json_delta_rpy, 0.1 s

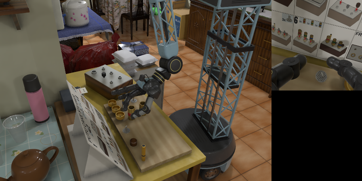R 660 452 957, 75 28 -60, 38 -92 4, 37, tips 0 -31 176, 30 122 159, 0 29 178, -30 125 157. Camera 828 1239 1595, -20 -81 -55, -97 24 -1

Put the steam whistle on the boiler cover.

{"arm": {"position": {"x": -3.7, "y": 22.1, "z": 0.7}, "rotation": {"roll": 0.5, "pitch": -0.1, "yaw": 3.7}}}
